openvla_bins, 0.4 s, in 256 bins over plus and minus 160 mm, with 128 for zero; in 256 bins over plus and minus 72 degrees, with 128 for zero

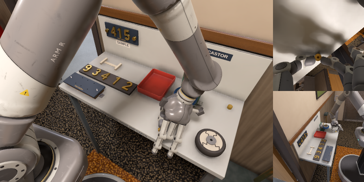R 96 152 652, -35 72 60, -1 63 -77, 12, tips 0 -20 158, 30 95 176, 0 15 161, -30 95 176. Base. Camera 597, -4 -69 -72

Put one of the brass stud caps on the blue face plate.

128 130 130 128 117 142 0 128 128 128 128 128 128 128 129 128 128 129 128 128 128 128
